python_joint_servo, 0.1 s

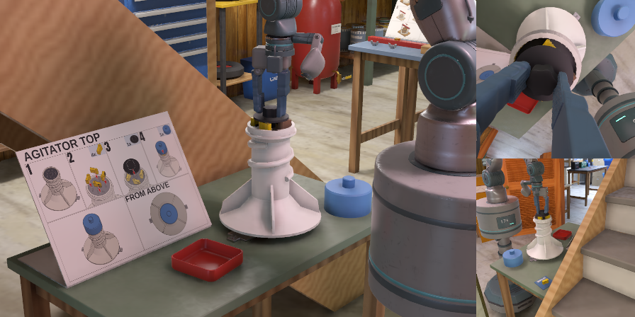R joints -12 25 117 1 38 -118, 489 102 291, -1 1 -100, -78 -63 0, 35. Torso joints 255. Base. Camera -925 1053 778, 81 -48 -34, -51 -86 0
arm.servo_j([-0.213, 0.432, 2.048, 0.017, 0.664, -2.052])
arm.gripper.move(0.035)
torso.move(0.255)
base.move(0.000, 0.000, 0.000)

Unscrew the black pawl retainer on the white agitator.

arm.servo_j([-0.205, 0.435, 2.035, -0.004, 0.666, -2.568])
arm.gripper.move(0.000)
